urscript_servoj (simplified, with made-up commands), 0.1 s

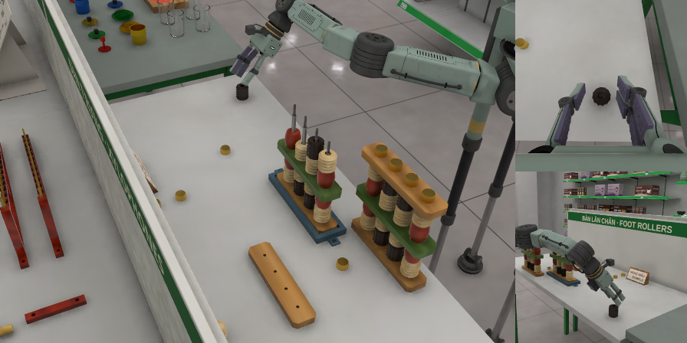R joints 43 98 99 59 -62 -88 88, 585 -657 84, 63 -12 -77, -19 -98 0, 53. Torso joints 619. Base. Camera 1487 627 1021, -46 -61 -64, -80 60 0
servoj([0.7444, 1.7185, 1.7234, 1.0348, -1.0799, -1.5287, 1.5396])
rq_move(143)
set_torso([0.619])
set_base([0.000, 0.000, 0.0000])

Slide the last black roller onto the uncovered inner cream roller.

servoj([0.7436, 1.7097, 1.7260, 1.0369, -1.0739, -1.5233, 1.5341])
